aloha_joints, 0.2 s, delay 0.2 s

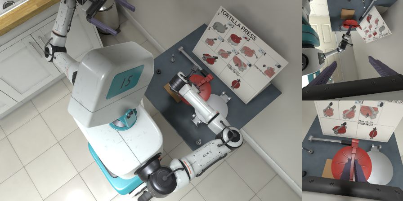R joints 76 9 -88 104 -134 95 93, 479 33 83, 51 1 -86, 0 -100 -1, 14. L joints -22 63 67 105 -34 92 -47, 316 362 405, 38 -91 -19, 93 37 4, 128. Torso joints 393. Base. Camera 17 -288 1241, 19 32 -93, 80 -60 -4
[-0.376, 1.096, 1.164, 1.837, -0.596, 1.599, -0.821, 1.00, 1.330, 0.155, -1.536, 1.814, -2.342, 1.650, 1.617, 0.11, 0.393, 0.000, 0.000, 0.000]

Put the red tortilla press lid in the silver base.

[-0.376, 1.095, 1.166, 1.837, -0.596, 1.601, -0.821, 1.00, 1.340, 0.467, -1.488, 1.954, -2.252, 1.573, 1.447, 0.00, 0.393, 0.000, 0.000, 0.000]
